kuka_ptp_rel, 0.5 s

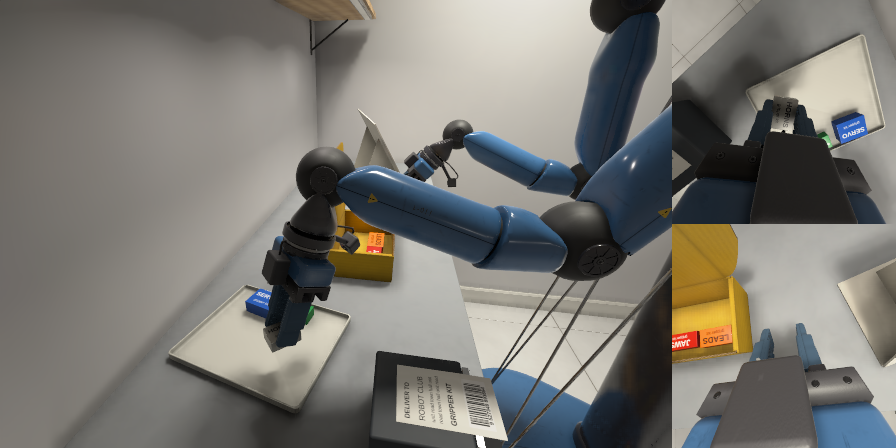R joints 13 -12 124 9 -72 -13, 492 -278 98, 67 0 -74, 0 -100 0, 34. L joints 3 26 83 -12 -93 36, 641 292 89, 26 23 -94, 66 -75 0, 32. Torso joints 676. Base. Camera 502 624 423, 16 -89 -44, -98 -18 0

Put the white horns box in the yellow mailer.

R: PTP_REL {A1 -0.14, A2 0.06, A3 -0.06, A4 -0.13, A5 -0.01, A6 0.12}
L: PTP_REL {A1 -11.13, A2 -6.40, A3 12.59, A4 -0.47, A5 -6.50, A6 -0.65}
L: GRIP(22.2)
